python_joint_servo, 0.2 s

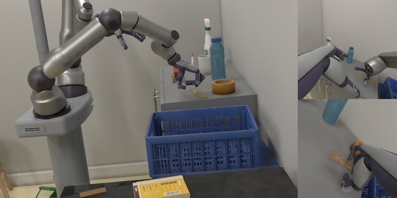R joints -21 56 74 124 -30 -136, 621 25 201, 1 -9 -100, 98 22 -1, 21, tips 17 22 116, 26 82 114, 5 36 99, -11 30 88. L joints -56 9 134 90 -69 -10, 380 78 440, 68 -31 -67, -59 -77 -25, 106, tips 17 12 136, 28 -115 137, 6 -116 138, -18 -116 134. Camera 672 -1887 713, -12 95 -27, 99 10 -11
right.servo_j([-0.362, 0.984, 1.288, 2.171, -0.528, -2.368])
right.gripper.move(0.021)
right.move_thumb(0.017, 0.022, 0.116)
right.move_index(0.026, 0.082, 0.114)
right.move_middle(0.005, 0.036, 0.099)
right.move_ring(-0.011, 0.030, 0.088)
left.servo_j([-0.984, 0.153, 2.336, 1.571, -1.199, -0.176])
left.gripper.move(0.106)
left.move_thumb(0.017, 0.012, 0.136)
left.move_index(0.028, -0.115, 0.137)
left.move_middle(0.006, -0.116, 0.138)
left.move_ring(-0.018, -0.116, 0.134)

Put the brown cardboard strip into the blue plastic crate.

right.servo_j([-0.353, 0.994, 1.268, 2.188, -0.525, -2.397])
right.gripper.move(0.020)
right.move_index(0.027, 0.081, 0.114)
